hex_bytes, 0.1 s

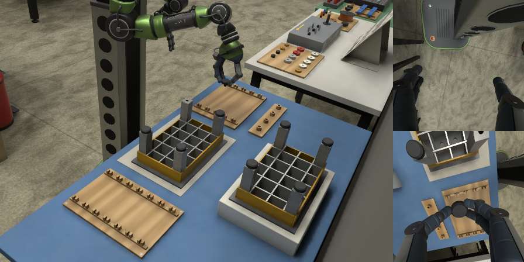R 169 634 1175, -2 100 2, -74 -3 67, 21, tips 0 -20 144, 12 18 146, -12 20 147. L -116 744 1708, -9 99 4, -89 -10 43, 126, tips 0 75 145, 12 -74 147, -12 -74 147. Base. Camera 822, 6 60 80, 100 -9 0

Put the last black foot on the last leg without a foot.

91386D8037F680182EF1B800800800800800800800800800800800800800800800000800800800800800800800800800800800800
